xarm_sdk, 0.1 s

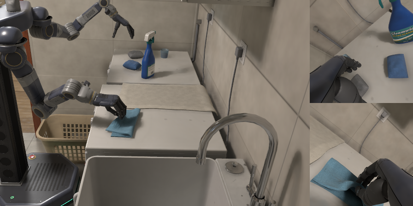R 545 -308 42, 49 0 -87, 87 -2 49, 1, tips 16 42 122, 21 59 126, 4 57 125, -13 53 122, -28 55 110. L 515 446 178, 0 0 -100, -100 0 0, 96, tips 15 12 123, 21 -106 124, 4 -106 125, -13 -107 122, -28 -104 102. Camera 620 -1495 744, 6 88 -47, 100 -4 5
right.set_servo_cartesian([544.9, -307.7, 41.9, 150.9, -0.4, 89.1])
right.set_gripper_position(5)
right.move_thumb(16.4, 42.3, 122.1)
right.move_index(21.2, 58.8, 125.5)
right.move_middle(4.1, 57.1, 124.5)
right.move_ring(-12.7, 53.3, 121.5)
right.move_little(-28.0, 55.5, 109.5)
left.set_servo_cartesian([515.3, 446.5, 178.3, 179.9, 0.0, -90.0])
left.set_gripper_position(850)
left.move_thumb(15.1, 12.0, 123.1)
left.move_index(21.1, -105.7, 124.2)
left.move_middle(4.0, -106.2, 125.3)
left.move_ring(-12.5, -106.9, 121.5)
left.move_little(-28.1, -104.4, 102.2)

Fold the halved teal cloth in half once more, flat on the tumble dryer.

right.set_servo_cartesian([566.5, -310.1, 53.9, 154.8, -0.3, 90.0])
right.set_gripper_position(0)
right.move_thumb(16.1, 49.0, 119.8)
right.move_index(20.6, 50.3, 122.6)
right.move_middle(4.0, 55.0, 123.7)
right.move_ring(-12.7, 53.6, 121.5)
right.move_little(-28.0, 55.9, 109.6)
left.set_servo_cartesian([515.6, 446.6, 178.1, 179.9, 0.0, -90.0])
